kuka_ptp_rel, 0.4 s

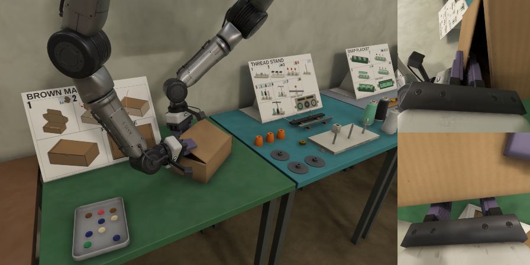R joints 40 -7 -116 52 59 -57 -134, 291 70 93, -11 -8 -99, -58 81 0, 50. L joints 25 22 -128 55 -122 -62 53, 200 81 106, 28 -95 -14, 33 23 -92, 7. Torso joints 713. Base. Camera -447 379 541, 78 -40 -48, -45 -89 0

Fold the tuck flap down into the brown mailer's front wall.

R: PTP_REL {A1 0.79, A2 0.55, A3 0.15, A4 1.96, A5 -0.17, A6 -0.85, A7 0.95}
L: PTP_REL {A1 0.00, A2 -0.05, A3 -0.05, A4 -0.01, A5 0.02, A6 -0.01, A7 0.36}
L: GRIP(0.0)
